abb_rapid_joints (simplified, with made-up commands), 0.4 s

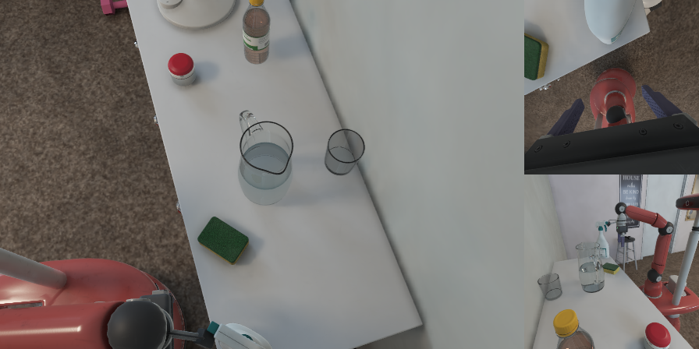R joints -12 -13 -14 85 -3 107 -3, 336 -37 116, 1 0 -100, 0 -100 0, 103. Torso joints 184. Camera 495 -75 996, 4 35 -94, 100 -9 1
MoveAbsJ [-11.9,-12.7,-14.3,84.6,-3.1,107.2,-3.2], v10, fine, tool0;
g_MoveTo 103.0;
Set_torso [184.2];

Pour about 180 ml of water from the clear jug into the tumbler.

MoveAbsJ [-15.1,-16.2,-6.0,88.3,-1.9,96.3,4.9], v200, fine, tool0;
g_MoveTo 44.2;
